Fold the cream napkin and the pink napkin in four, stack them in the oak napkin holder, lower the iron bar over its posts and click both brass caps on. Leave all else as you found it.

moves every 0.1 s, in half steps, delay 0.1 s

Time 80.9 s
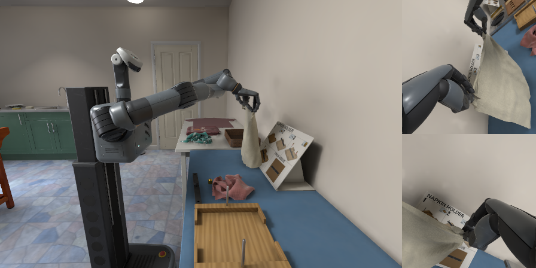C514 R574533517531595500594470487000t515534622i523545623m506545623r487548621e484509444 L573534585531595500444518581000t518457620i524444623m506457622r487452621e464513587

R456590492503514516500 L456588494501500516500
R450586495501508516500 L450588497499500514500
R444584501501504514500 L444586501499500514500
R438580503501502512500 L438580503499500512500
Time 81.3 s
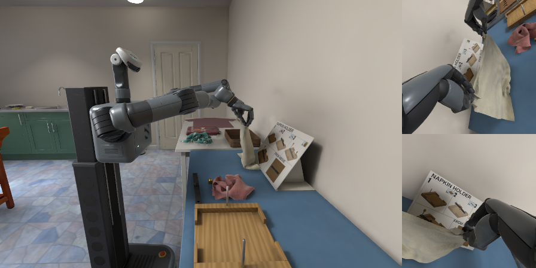C514 R564553516520598500595481477000t515534621i523545623m506545624r487548621e487514441 L563553585520598500442512580000t518457620i524444623m506457622r487452621e456517592

R432576504501500512500e509516478 L432576502501500510500
R428572502499500512500 L428572502501500510500
R428570502499500512500 L428570504499500512500
R428572504499500512500 L428570506499502512500
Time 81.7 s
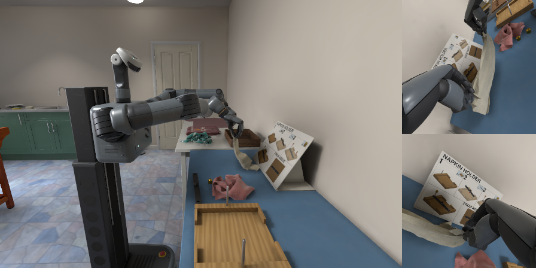C514 R550570517512599500597489477000t515535621i523545623m506545624r487548621e489519437 L549570585512599500441507580000t518457620i524444623m506457622r487452621e444516596

R428572504501500512500 L428570504501502512500
R426570504501500510500e504524496 L426570502501500510500
R424568502499500510500e502522500 L424568502501500510500
R422568502499500510500e502528500 L422566502499500510500
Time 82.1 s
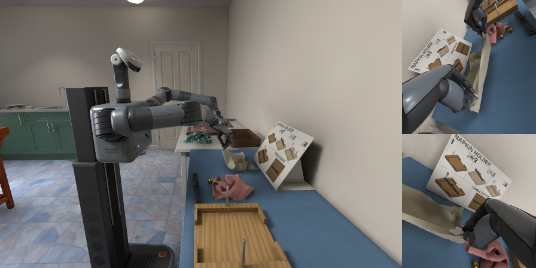C514 R534585518504600501597496476000t515535621i523545623m506545624r487548621e490525434 L533585586504600500441502580000t518457620i524444623m506457622r487452621e435514597

R424568502499500510500e502530500 L424566502498500508500
R424566502501500510500e500530504 L424566504500500508500
R422564502501500510500e498532506 L422566502501500510500
R420564500498500508500e497532510 L420562502501500510500
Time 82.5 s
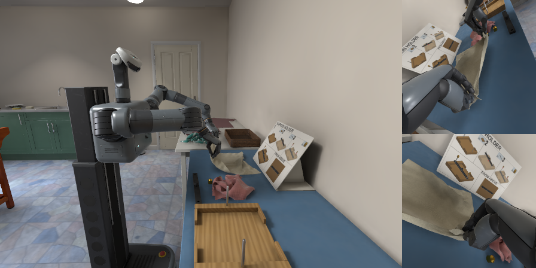C514 R518600519497600500597503476000t515535621i523545623m506545624r487548621e490531435 L517600587498600500441499580000t518457620i524444623m506457622r487452621e428511597

R422558500498500508500e495530514 L422558502500500508500
R434548501500500508500e497526510 L434548501498500506500e484494499
R452536500500500506500 L452536500498500506500e486508501
R474520499 L476520499e492508500
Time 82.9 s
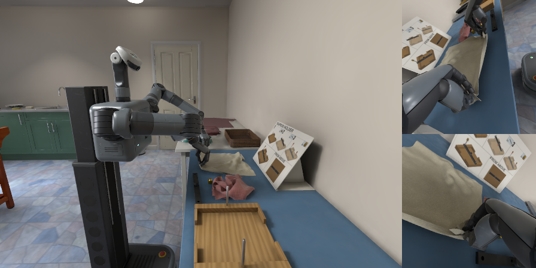C514 R501612519491600500597508476000t515535621i523545623m506545624r487548621e489537437 L500612587492600500441495580000t518457620i524444623m506457622r487452621e425509597

L492504500e500498500
R500500500500500502500
hold
R500500500
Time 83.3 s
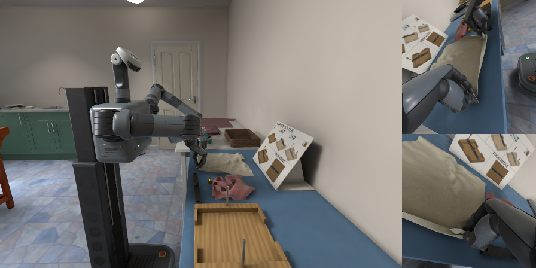C514 R498614519490599500597510476000t515535621i523545623m506545624r487548621e489539438 L497615587490600499441495580000t518457620i524444623m506457622r487452621e423510597

hold
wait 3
R486500499 L488500501
R474502499 L474502499
R468502498 L468502500
